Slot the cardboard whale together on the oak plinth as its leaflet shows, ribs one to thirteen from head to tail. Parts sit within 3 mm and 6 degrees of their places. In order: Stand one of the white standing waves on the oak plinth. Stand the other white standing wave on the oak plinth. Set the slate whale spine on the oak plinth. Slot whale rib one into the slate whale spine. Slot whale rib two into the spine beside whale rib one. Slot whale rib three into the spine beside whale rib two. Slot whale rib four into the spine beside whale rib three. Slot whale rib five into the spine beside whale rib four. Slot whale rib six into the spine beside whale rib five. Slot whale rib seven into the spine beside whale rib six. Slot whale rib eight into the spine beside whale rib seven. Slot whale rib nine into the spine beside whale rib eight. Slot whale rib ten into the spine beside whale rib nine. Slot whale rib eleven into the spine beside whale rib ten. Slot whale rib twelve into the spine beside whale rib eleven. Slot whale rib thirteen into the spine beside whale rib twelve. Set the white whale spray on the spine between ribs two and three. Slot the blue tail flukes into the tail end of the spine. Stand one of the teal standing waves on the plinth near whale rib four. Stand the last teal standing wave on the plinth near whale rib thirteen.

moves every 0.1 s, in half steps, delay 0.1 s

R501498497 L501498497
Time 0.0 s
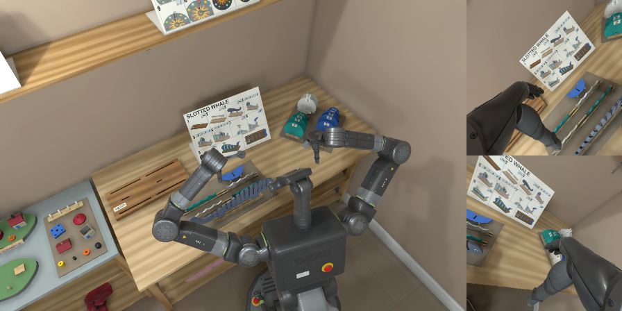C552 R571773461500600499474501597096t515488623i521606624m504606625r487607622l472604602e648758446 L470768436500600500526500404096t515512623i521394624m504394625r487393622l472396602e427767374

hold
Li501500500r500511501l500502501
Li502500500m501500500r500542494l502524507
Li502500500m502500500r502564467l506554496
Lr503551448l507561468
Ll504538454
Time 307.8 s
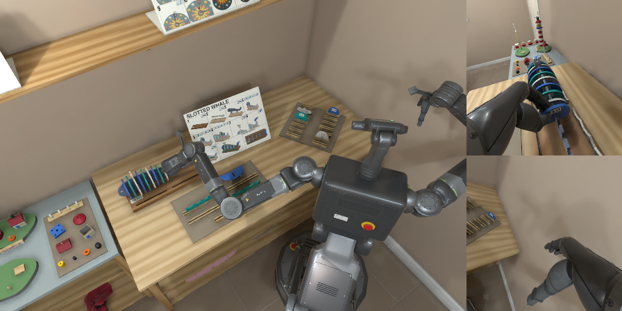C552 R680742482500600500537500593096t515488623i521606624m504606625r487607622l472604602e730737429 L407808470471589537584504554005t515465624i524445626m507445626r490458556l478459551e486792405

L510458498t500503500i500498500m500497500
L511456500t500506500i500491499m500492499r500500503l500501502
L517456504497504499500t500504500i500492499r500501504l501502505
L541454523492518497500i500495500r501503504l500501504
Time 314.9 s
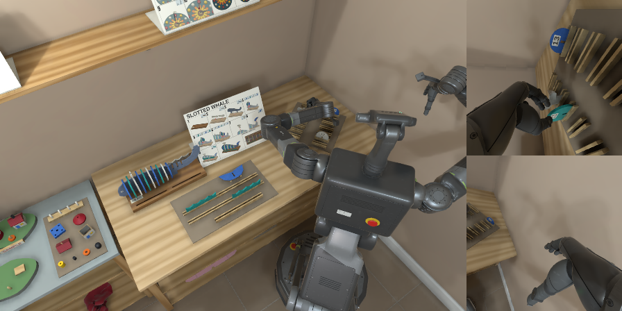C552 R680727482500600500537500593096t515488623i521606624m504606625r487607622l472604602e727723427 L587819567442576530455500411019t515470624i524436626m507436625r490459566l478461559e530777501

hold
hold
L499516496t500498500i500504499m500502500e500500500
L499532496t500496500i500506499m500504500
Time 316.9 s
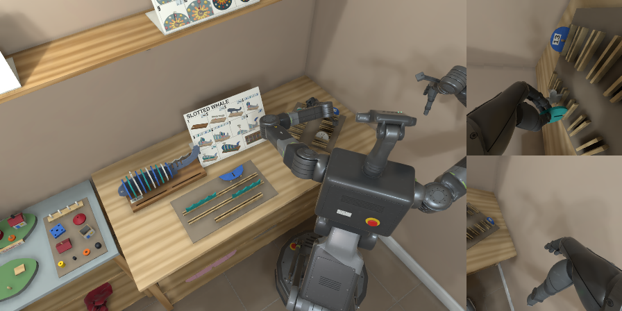C552 R680727482500600500537500593096t515488623i521606624m504606625r487607622l472604602e727723427 L585816566442576530454500411001t515462624i524447626m507446625r490460561l479460555e529776501

L416396453500506500500r500499497l500499498
L399410444500508500500
L388426438500510500500
L383440436500510500500t502486495r500499498l500499499
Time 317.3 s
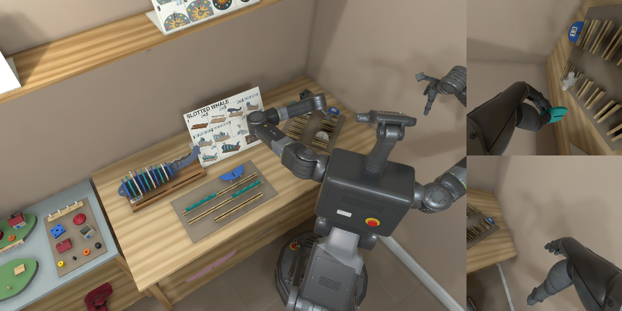C552 R680727482500600500537500593096t515488623i521606624m504606625r487607622l472604602e727723427 L568795557444576534449501414001t515462624i524447626m507445625r490459558l479459552e506764491

L380450433500510500500
L378456433498512501500
L375458430498512501500i498509496r499499499l500499499
L377462430500512500500
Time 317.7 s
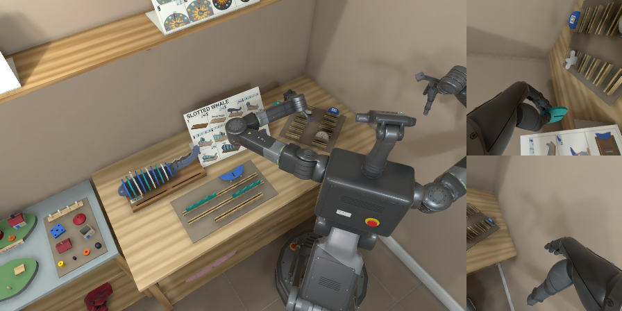C552 R680727482500600500537500593096t515488623i521606624m504606625r487607622l472604602e727723427 L544785544447575538442501418001t515462624i524447626m507445625r490458556l478458551e485753466

L376464428500510500500
L377466430500510500500e464442317
L375466432499510498500e485452317
L375466432499512498500e505460324
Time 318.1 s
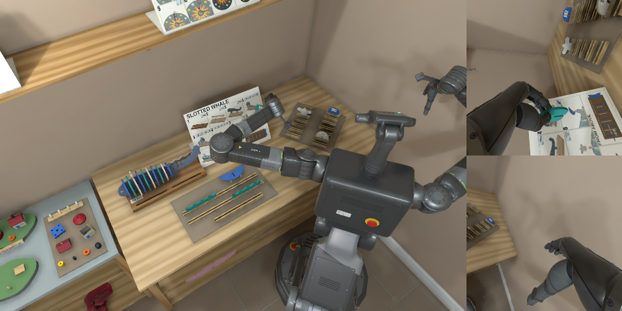C552 R680727482500600500537500593096t515488623i521606624m504606625r487607622l472604602e728723427 L520778531450575542436501423001t514462624i524447625m507445625r490457556l478458551e476740430

L375466432499512498500e521468342
L378466433500512500500e529482363
L378464433500510500500t503486496e528510389
L378466433500512500500e523538416
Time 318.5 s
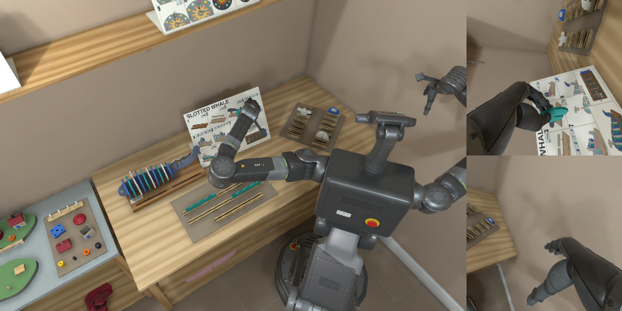C552 R680727482500600500537500593096t515488623i521606624m504606625r487607622l472604602e727723427 L498773519453576546431502428001t514462624i524447625m507445625r490457556l478458551e479736407

L379466435500512500500e517556438
L379468435498512501500
L379468435498512501500
L379468435498512501500
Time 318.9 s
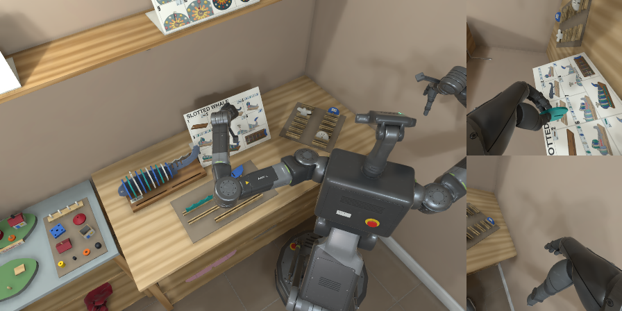C552 R680727481500600500537500593096t515488623i521606624m504606625r487607622l472604602e727723427 L471766504458576550425502434001t515462624i524447625m507445625r490457556l478458551e483748393

L379470435498512501500
L379474435498512501500
L376482434498512501500
L377494436498512501500
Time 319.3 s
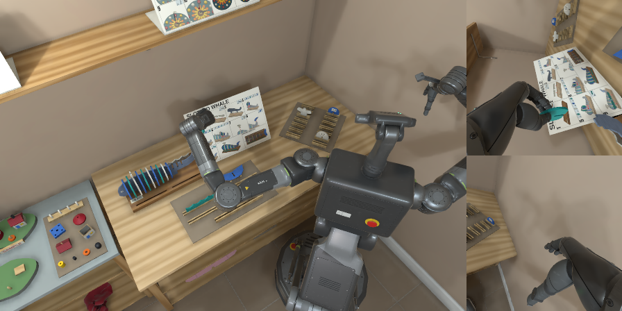C552 R680727482500600500537500593096t515488623i521606624m504606625r487607622l472604602e728723427 L446761491463576554420503440001t515462624i524447625m507445625r490457556l478458551e482752396

L385512439498512501500
L390528442498510501500t504486495
L404554451497510503500
L418580459497508503500
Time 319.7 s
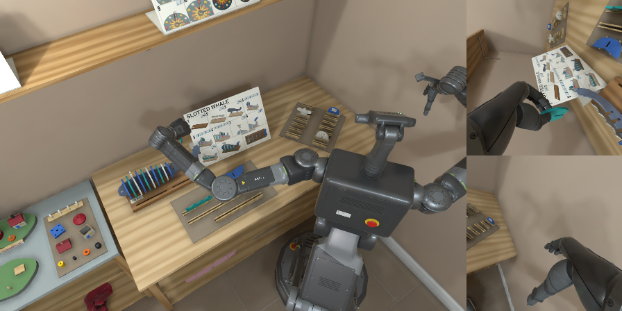C552 R680727482500600500537500593096t515488623i521606624m504606625r487607622l472604602e728723427 L423764478467575557416504446001t515462624i524447625m507445625r490457556l478458551e478751407

L444604472
L468616484496502501500e491536538
L487606494e495538521
L497582499e498534511
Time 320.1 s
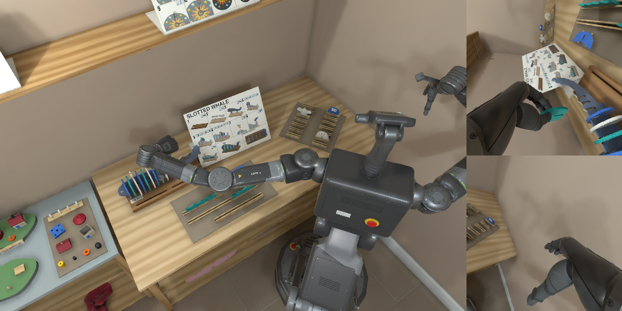C552 R680727482500600500537500593096t515488623i521606624m504606625r487607622l472604602e728723427 L412785473469575558414503449001t515462624i525447625m507445625r490457556l478458551e476757415

L503554501498500501500e502524506
L505536502
L504518500
L503506501
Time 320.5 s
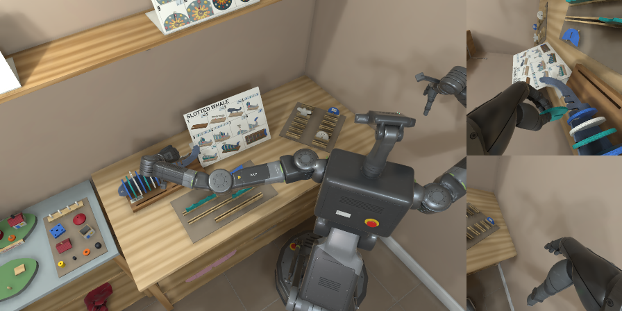C552 R680727482500600500537500593096t515488623i521606624m504606625r487607622l472604602e728724427 L412796473469576558414503450001t515462624i525447625m507445625r490457556l478458551e477761415

hold
hold
Lt504486495i497510496
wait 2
L506496504
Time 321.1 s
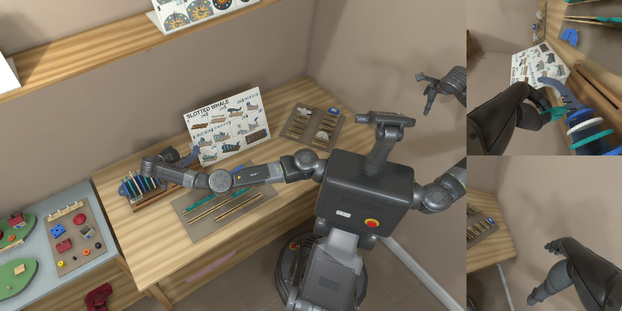C552 R680727482500600500537500593096t515488623i521606624m504606625r487607622l472604602e728724427 L412797473469576557414503449001t515462624i524447625m507445625r490457556l478458551e477761415

L508496503
hold
L504498500
hold
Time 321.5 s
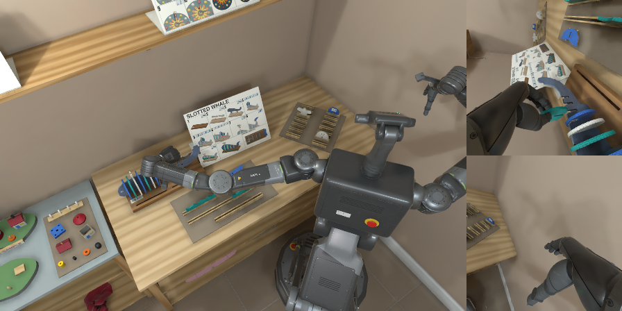C552 R680727482500600500537500593096t515488623i521606624m504606625r487607622l472604602e728724427 L412797473469576557414503449001t515462624i524447625m507445625r490457556l478458551e477761415

hold
L505502502503490497500
L506508504506480493500
L507518502504482494500
L505526502503492497500
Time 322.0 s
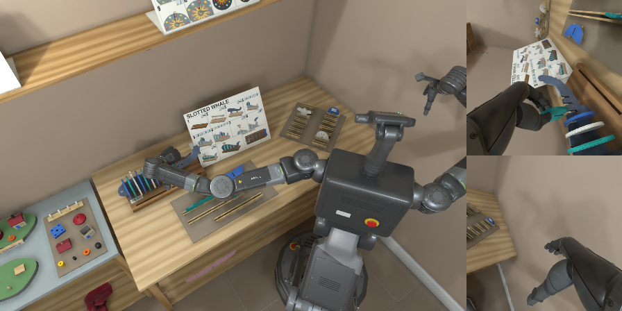C552 R680727482500600500537500593096t515488623i521606624m504606625r487607622l472604602e728724427 L412798474466575556418506443001t515462624i524447625m507445625r490457556l478458551e478764411

L503536501
L503544501
L503546501
L503544501
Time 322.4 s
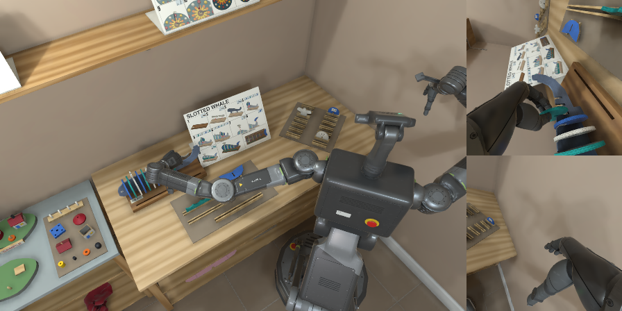C552 R680727482500600500537500593096t515488623i521606624m504606625r487607622l472604602e728723427 L413807474466575556419507441001t515462624i524447625m507445625r490457556l478458551e479770411

L503534501
L504522500
L504508500
hold
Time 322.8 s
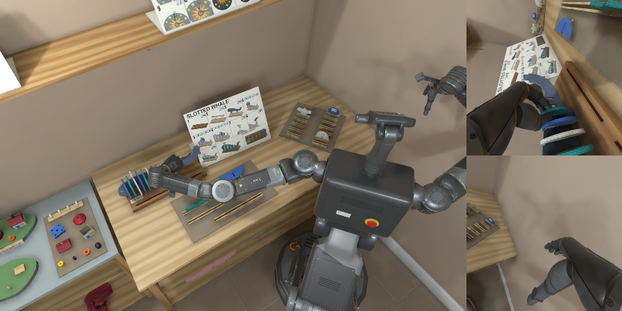C552 R680727482500600500537500593096t515488623i521606624m504606625r487607622l472604602e728724427 L413813474466575556419507441001t515462624i524447625m507445625r490457556l478458551e480773412

L503498501
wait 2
L504494500t502493498i498505498m500503499
L505488502t499500500i500501500m500501500
L505482502t500501500i500499500m500499500
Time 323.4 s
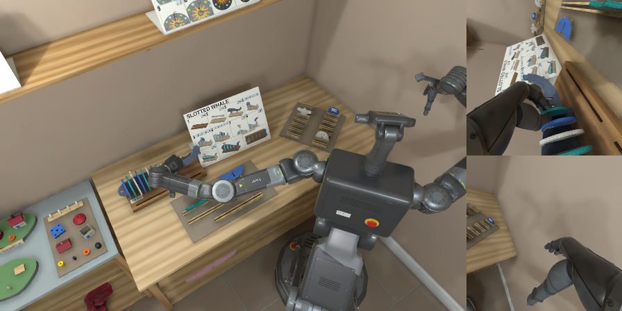C552 R680727482500600500537500593096t515488623i521606624m504606625r487607622l472604602e728724427 L413812474466575556419507441003t515463625i524447626m507445625r490457556l478458551e480772412

L508474503t500501500i500498500m500498500
L511466500t501501500i500498500m500497500
L512460498t501502500i500497500m500497500
L513456499t500507500i500491500m500493500r500501504l501502502
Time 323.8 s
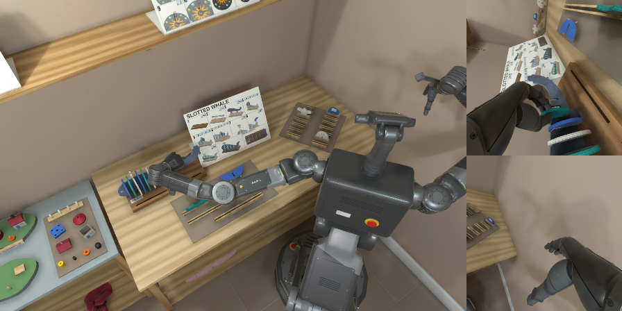C552 R680727482500600500537500593096t515488623i521606624m504606625r487607622l472604602e728724427 L414808474466575556419507441007t515465625i524445626m507443625r490457556l478458551e480772410

L521452505497500497500t500507499l500501502e500476478
L550448519488496490500t500503500r500502507l500501504
L588448533477492485500i499498500m499499500l500501503
L618464545471488479500t500499500r500500504l501502505
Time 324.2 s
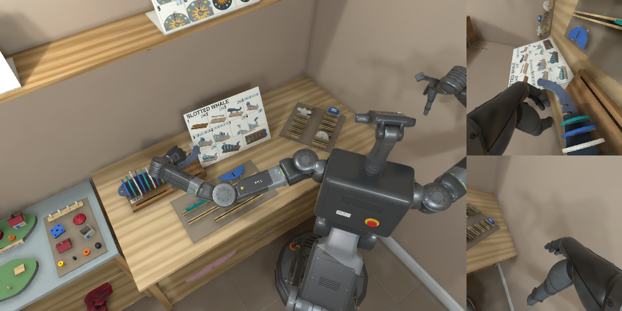C552 R680727482500600500537500593096t515488623i521606624m504606625r487607622l472604602e728723427 L423798476469581549421507439020t515471625i524436626m507436625r490460562l478459555e481766401

L633480550469488475500r500500502l501501504
L638498552468488472500r500500502l501501503
L638506552468488472500r500500502
L639510554470488473500l500500501e493462505
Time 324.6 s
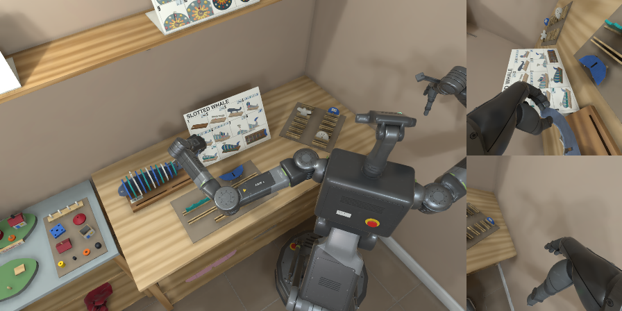C552 R680727482500600500537500593096t515488623i521606624m504606625r487607622l472604602e728723427 L449797485481594527428505431019t515470624i523436626m506436625r490459565l479461559e482761396

L639510554473488474500r500500501
L638510552477488474500
L635510551478490476500
L637510550481492477500
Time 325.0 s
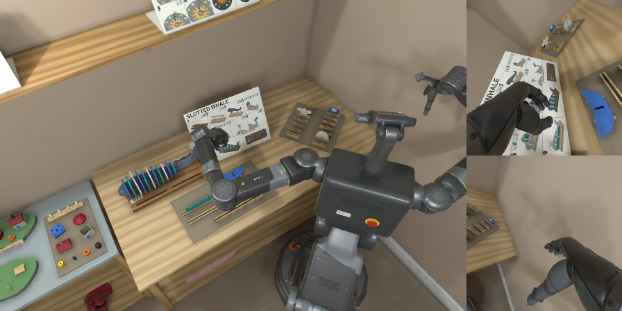C552 R680727482500600500537500593096t515488623i521606624m504606625r487607622l472604602e728723427 L476799495495599510434504425019t515470624i523436626m506436625r490459566l478461559e480754400

L638508552481492477500
L637508550483490479500
L637508550483492479500
L636508548484492480500
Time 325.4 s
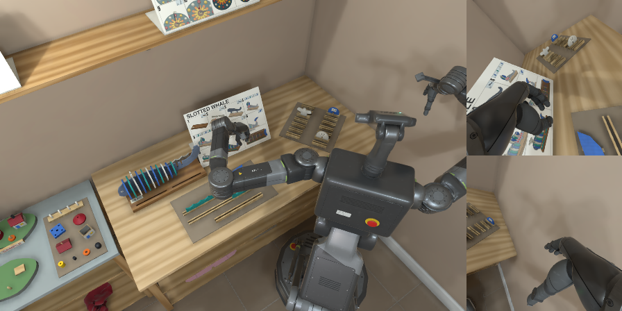C552 R680727482500600500537500593096t515488623i521606624m504606625r487607622l472604602e728723427 L504801504509600497439503421019t515470624i523436626m506436625r490459566l478461559e477750411

L637506550485492482500
L637506550487492482500
L637506550488492481500e498504600
L639508549488492481500e504510606
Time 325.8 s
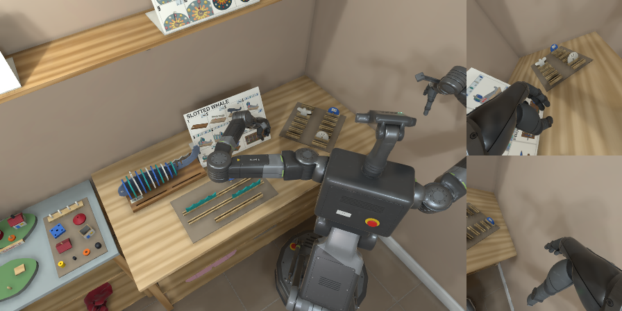C552 R680727482500600500537500593096t515488623i521606624m504606625r487607622l472604602e728723427 L531803513522597488444502417019t515470624i523436626m506436625r490459566l478461559e475748430

L638506548489494483500
L638508546487494483500
L636506548489492483500
L636510548488492481500
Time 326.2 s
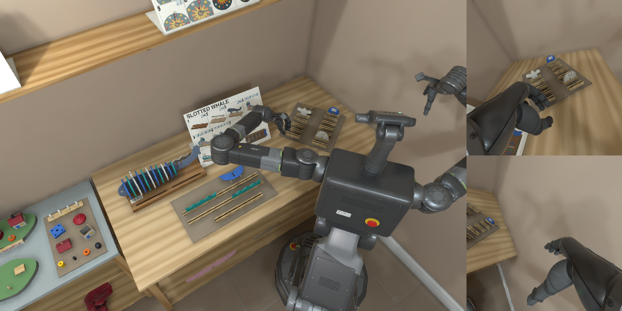C552 R680727482500600500537500593096t515488623i521606624m504606625r487607622l472604602e728723427 L555804521532593481447501415019t515470624i523436626m506436625r490459566l478461559e477749447

L636510548488492481500
L636512546489492483500
L631514546491492482500
L622524543492492484500e568522594
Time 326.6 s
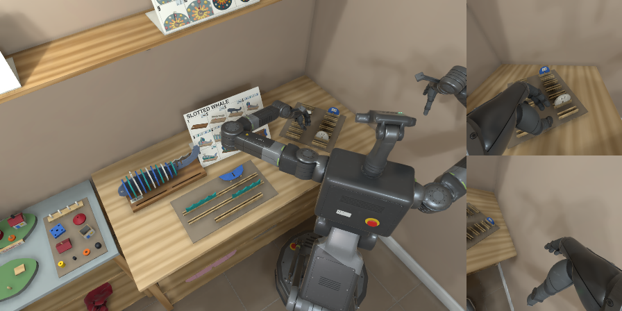C552 R680727482500600500537500593096t515488623i521606624m504606625r487607622l472604602e727723427 L586807531546585475452500412019t515470624i523436626m506436625r490459566l478461559e490755475

L604536535492494486500
L564550522496496491500
L524558508
L498550501
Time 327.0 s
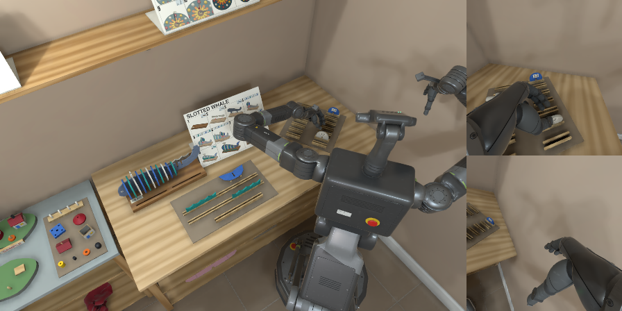C552 R680727482500600500537500593096t515488623i521606624m504606625r487607622l472604602e727723427 L601816536552581473454500411019t515470624i523436626m506436625r490459566l478461559e500760486

L495534498
L497516499
hold
hold
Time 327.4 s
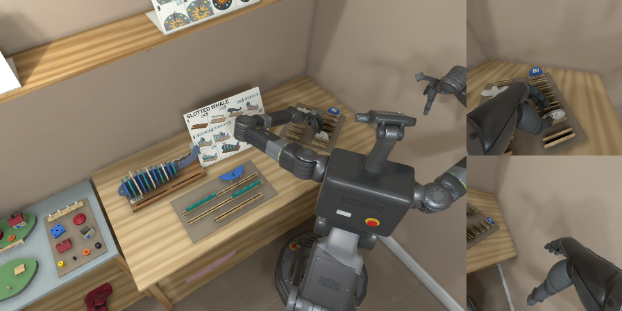C552 R680727482500600500537500593096t515488623i521606624m504606625r487607622l472604602e727723427 L600821536553581473454501411019t515470624i523436626m506436625r490459566l478461559e500762486

hold
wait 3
L499498496
hold
L499498496
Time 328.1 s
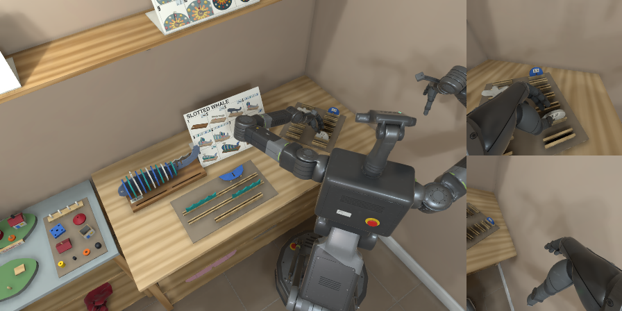C552 R680727482500600500537500593096t515488623i521606624m504606625r487607622l472604602e728723427 L600821536552581474454501411019t515470624i523436626m506436625r490459566l478461559e500762486

hold
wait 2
L501516497t500495500i500506500m500505500
L502530495498500501500
L502534495t500495500i500506500m500505500
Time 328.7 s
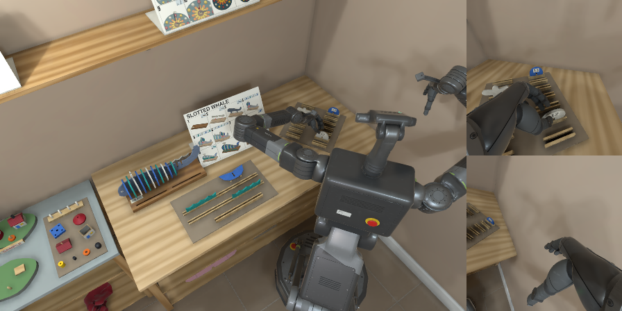C552 R680727482500600500537500593096t515488623i521606624m504606625r487607622l472604602e728723427 L599822536552581474454501411017t515470624i523437626m506437625r490459566l478461559e500762486

L501522497t500496500i500506500m500505500
L500510500t500496500i500506500m500505500
Lt500496500i500506499m500505500
Lt499500500i500502499m500505500
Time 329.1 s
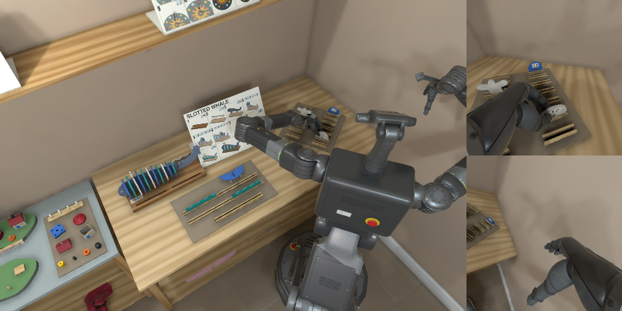C552 R680727482500600500537500593096t515488623i521606624m504606625r487607622l472604602e727723427 L600827536552581473454500411004t515464625i524446626m506445626r490459566l478461559e501764487

Lt500494498i499504499m500502499
Lt501488496i499506498m500503497r500500497l501500498
Lt502483494i498508497m500505496
Lt501485495r500500497l501499497
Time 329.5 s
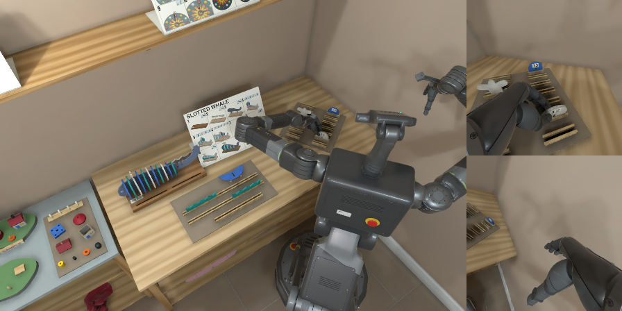C552 R680727482500600500537500593096t515488623i521606624m504606625r487607622l472604602e728723427 L600827536552581473454500411002t515463624i524447626m506446625r490459565l479461558e501764487

L501496497t501485495i498508497m499507497r500500497
L501488497l501500498
L499472498r500500497l500500498
L497442497500498500500
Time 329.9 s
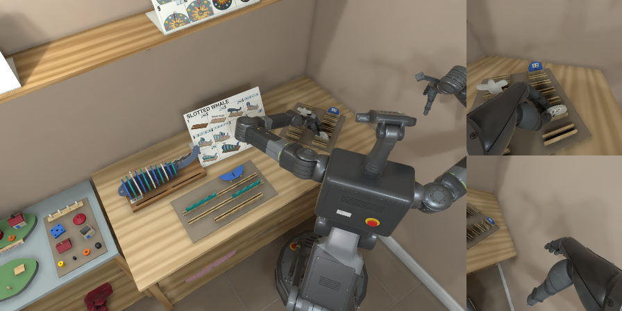C552 R680727482500600500537500593096t515488623i521606624m504606625r487607622l472604602e727723427 L600826536552581473454500411001t515463624i524447626m506446625r490459561l479460555e501763486

L492412495500496500500t502485495m500506497r500499497l500500498
L479384491502492499500e468456472
L461372483500484500500r500499497l500499498
L434374474500474500500
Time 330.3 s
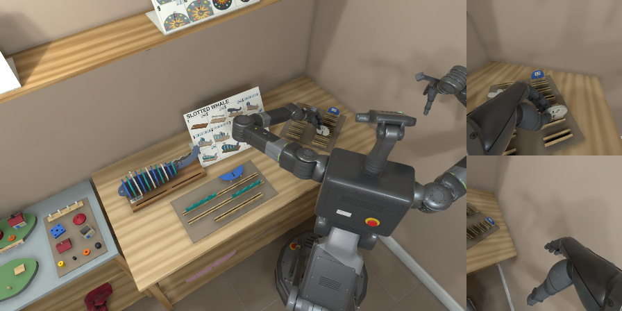C552 R680727482500600500537500593096t515488623i521606624m504606625r487607622l472604602e727723427 L597809535554581475458500409001t515463624i524447626m507446625r490459558l479460553e495756481

L412388465500464500500
L394408459500456500500r500499499l500499499
L381424453500452500500
L372444451500448500500
